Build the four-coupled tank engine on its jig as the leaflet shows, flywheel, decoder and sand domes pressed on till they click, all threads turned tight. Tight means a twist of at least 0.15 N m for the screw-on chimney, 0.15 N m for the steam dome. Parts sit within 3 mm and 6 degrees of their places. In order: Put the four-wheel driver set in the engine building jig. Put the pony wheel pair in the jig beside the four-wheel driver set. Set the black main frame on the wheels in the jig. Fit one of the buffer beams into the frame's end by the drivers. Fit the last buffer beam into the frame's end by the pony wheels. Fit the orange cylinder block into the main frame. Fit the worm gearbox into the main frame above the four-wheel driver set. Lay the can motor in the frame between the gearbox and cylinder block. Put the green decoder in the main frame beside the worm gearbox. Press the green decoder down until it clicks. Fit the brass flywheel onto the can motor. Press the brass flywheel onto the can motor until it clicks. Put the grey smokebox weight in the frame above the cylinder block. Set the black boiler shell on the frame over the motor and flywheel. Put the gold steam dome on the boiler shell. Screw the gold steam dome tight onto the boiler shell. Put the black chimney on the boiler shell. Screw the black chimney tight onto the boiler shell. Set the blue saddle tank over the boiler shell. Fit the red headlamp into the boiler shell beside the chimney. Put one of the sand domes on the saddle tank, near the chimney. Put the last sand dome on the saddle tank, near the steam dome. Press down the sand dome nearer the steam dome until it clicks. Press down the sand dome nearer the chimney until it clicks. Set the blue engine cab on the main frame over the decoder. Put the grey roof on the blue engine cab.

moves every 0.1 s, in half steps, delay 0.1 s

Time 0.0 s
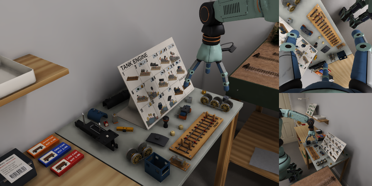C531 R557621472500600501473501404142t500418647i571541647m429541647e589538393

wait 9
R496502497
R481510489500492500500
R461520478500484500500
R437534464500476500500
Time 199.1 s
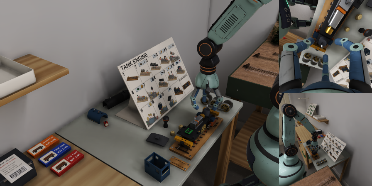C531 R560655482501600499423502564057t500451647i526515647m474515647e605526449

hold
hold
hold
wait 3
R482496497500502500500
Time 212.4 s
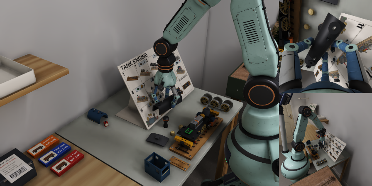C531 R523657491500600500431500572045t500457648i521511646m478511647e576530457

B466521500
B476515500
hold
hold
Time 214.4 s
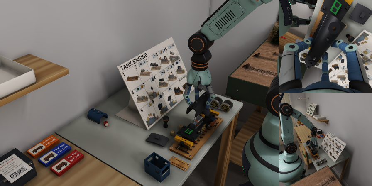C531 R551647473501600500421501561045t500457648i521511646m478511647e603525438

R500512498
hold
hold
hold
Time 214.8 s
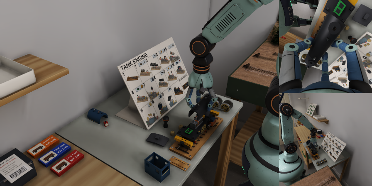C531 R552649473502600500421501561045t500457648i521511646m478511647e602525438

R500502502500500498500
R499504504
R497506504498500498500
R500508502
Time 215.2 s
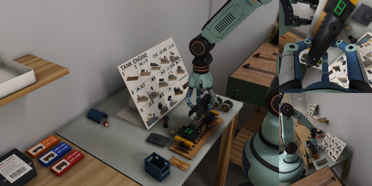C531 R552649474503600500421502561045t500457648i521511646m478511647e600525439

R500510500
R500510498
R500512498
R500512500
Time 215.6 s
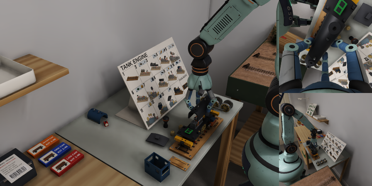C531 R552652473503600499421503561045t500457648i521511646m478511647e598525441

R500510502
R500510500
R500510500
R500510500
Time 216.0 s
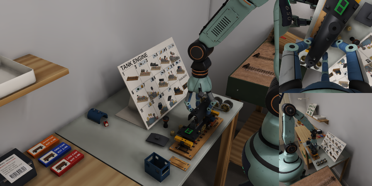C531 R552654474503600499421503561045t500457648i521511646m478511647e596526442

R500510500
R500510500
R500510500
R500510500
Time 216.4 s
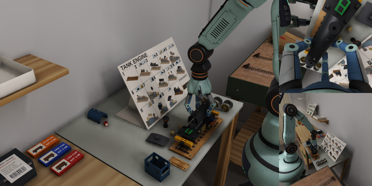C531 R551657474503600499421503561045t500457648i521511646m478511647e594526443

R500510500
R502512500
R502512500
R500510500
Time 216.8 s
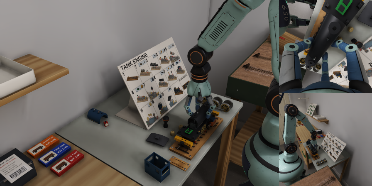C531 R552660474503600499421503561045t500457648i521511646m478511646e592527444

R500510500
R500510500
R500508500
R500506500
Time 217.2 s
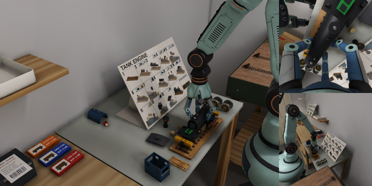C531 R552662474503600499421503561045t500457648i521511646m478511646e590528445

R500504500
R500502500
R500502500
hold
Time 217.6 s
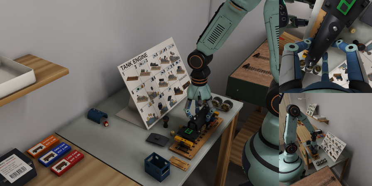C531 R552662474503600499421503561045t500457648i521511646m478511646e590528446

R500500500
hold
hold
hold
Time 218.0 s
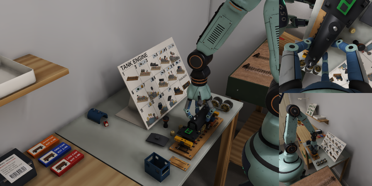C531 R552662474503600499421503561045t500457648i521511646m478511646e590528446

hold
hold
hold
hold
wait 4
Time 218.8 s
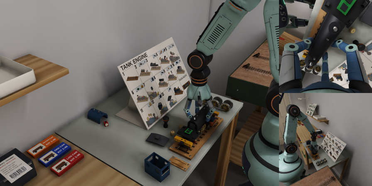C531 R551662474503600499421503561045t500457648i521511646m478511646e590528446

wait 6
Rt500504499i500501500m500501500
Rt500501500i500501500m500501500
Rt500498500i502501500m498501500
Rt500495500i504501500m496501500
Rt500491499i513506500m487506500
Rt500487499i520511500m480512500
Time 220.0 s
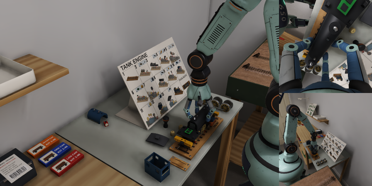C531 R552662474503600499421503561051t500454648i524513646m476513647e590528446

Rt500493499
Rt500501500m490507500
Rt500506500i504503500
hold
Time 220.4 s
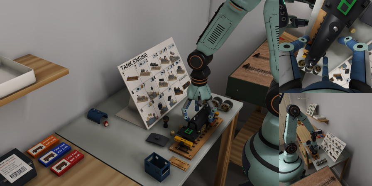C531 R552662474503600499421503561083t500447647i541523646m458524647e590528446

hold
hold
R500488500
R500466500
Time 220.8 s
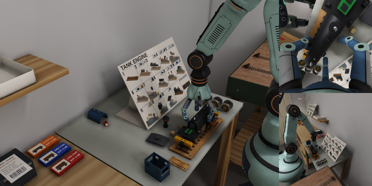C531 R552661474503600499421503561082t500450647i542524646m458524647e591528445

R500450500500498500500
R500446500500492500500
R497458504500480500500
R493476505500458500500
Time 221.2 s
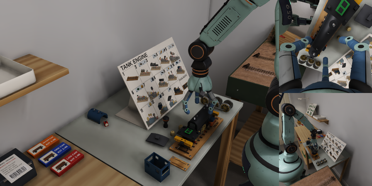C531 R551651474503600500417503555082t500450647i542524646m458524647e599525440

R491490509498438500500
R488494512498428502500
R484494514497424504500
R482492513498422502500
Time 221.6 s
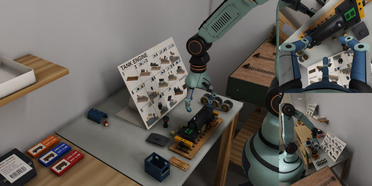C531 R549649476502600500400502506082t500450647i542524646m458524647e599525440

R482492513498422502500
R482492515500420502500
R481492517500422502500
R481492517500422502500
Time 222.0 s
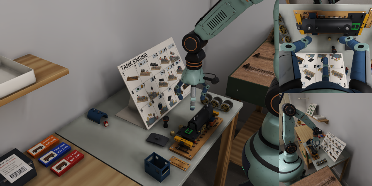C531 R545647480501600500414501449082t500450647i542524646m458524647e597526442

R481492517500422502500
R482492515500422502500
R482492515500426502500
R484494514500434502500
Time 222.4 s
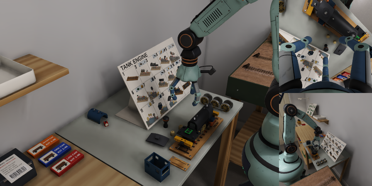C531 R541645483500600500456500410082t500450647i542524646m458524647e594526443

R486496512500446502500
R491496509500462500500
R495498505500478500500
hold
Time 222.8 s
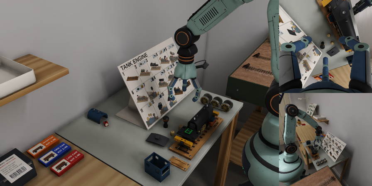C531 R538644485500600500485500401082t500450647i542524646m458524647e593527444

R500500500500498500500
hold
hold
B503498500
B513492500
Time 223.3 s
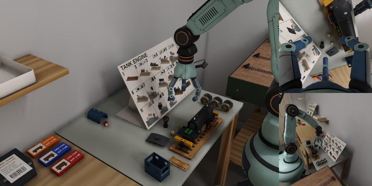C531 R538644485500600500486500401082t500450647i542524646m458524647e593527445

R498500502 B526484500
B536478500
B538477500
B531481500
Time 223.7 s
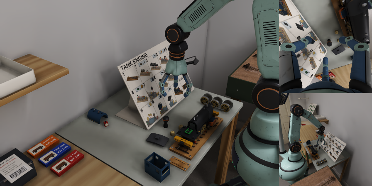C531 R525645499500600500486500401082t500450647i542524646m458524647e582527456

B517489500
hold
hold
hold
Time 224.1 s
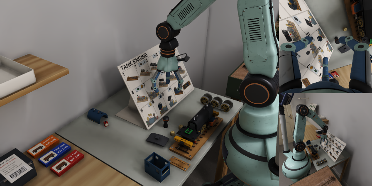C531 R524644501500600500486500401082t500450647i542524646m458524647e578527460

hold
hold
hold
hold
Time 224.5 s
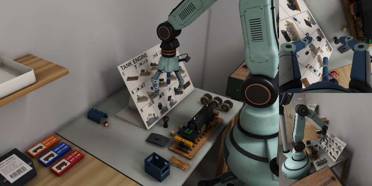C531 R524644501500600500486500401082t500450647i542524646m458524647e578527460

R490488515
R475474533
R460458553
R452444566
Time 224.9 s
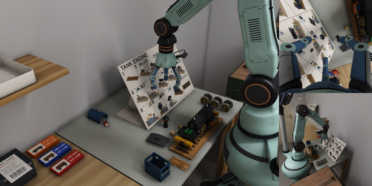C531 R518637510500600500486500401082t500450647i542524646m458524647e576528462

R455426568
R462414565
R468406562
R471408560
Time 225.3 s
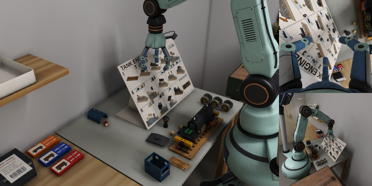C531 R510620522500600500486500401082t500450647i542524646m458524647e572530467

R464424563
R455446572
R441468582
R432488591
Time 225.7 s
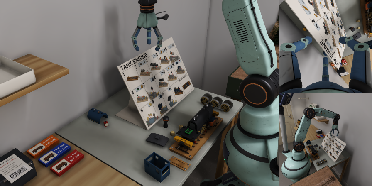C531 R499607540500600500486500401082t500450647i542524646m458524647e563536478

R431512593
R434534591
R446562577
R462586563502500500500
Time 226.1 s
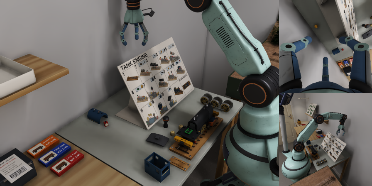C531 R488614557500600499486499401082t500450647i542524646m458524647e549553495

R479602545
R491612533
R498616524
R501618520
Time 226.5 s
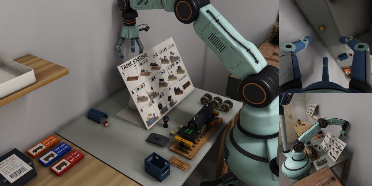C531 R485637565501600500486500401082t500450647i542524646m458524647e544563502

R499616520
R497612518
R498600514
R499582510
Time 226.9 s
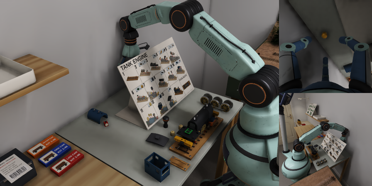C531 R485662569501600500486500401082t500450647i542524646m458524647e540573507

R499560506
R499540504
R500518502
R500504500
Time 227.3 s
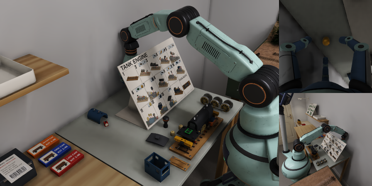C531 R484671570500600500486500401082t500450647i542524646m458524647e539577509

hold
hold
R500500500
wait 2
Rt500522500i484490501m517490500
Rt500523500
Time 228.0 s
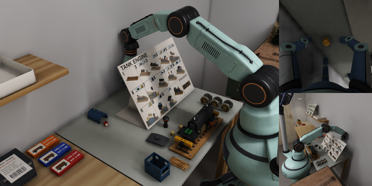C531 R485671570500600500486500401075t500455647i539523647m460523647e539577509

Ri484491499m517490499
Ri491495499
hold
hold
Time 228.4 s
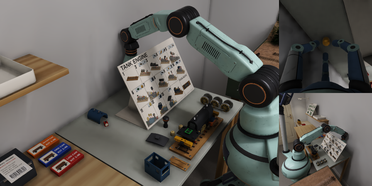C531 R485671570500600500486500401038t500473647i524514647m477513646e539577509

hold
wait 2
R502518498t500503499i497498499m502499499
R504536499t500507497i492496497m507496497
R504540499t500503499i497499499m502499499
